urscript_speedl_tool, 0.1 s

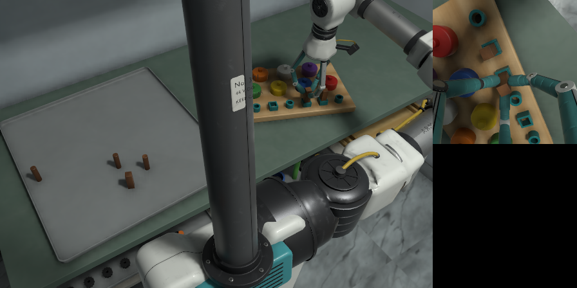R 260 759 893, 0 100 9, -71 7 -70, 15, tips 0 -15 199, 10 5 199, -13 7 199. Base. Camera 836, 0 74 67, 100 0 0

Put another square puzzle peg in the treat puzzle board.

speedl(in_tool([0.000, -0.010, 0.029, -0.07, -0.05, 0.01]), a=5)
rq_move(255)
set_thumb([0.000, 0.000, 0.000])
set_index([0.000, 0.000, 0.000])
set_middle([0.000, 0.000, 0.000])
set_base([0.000, 0.000, 0.00])
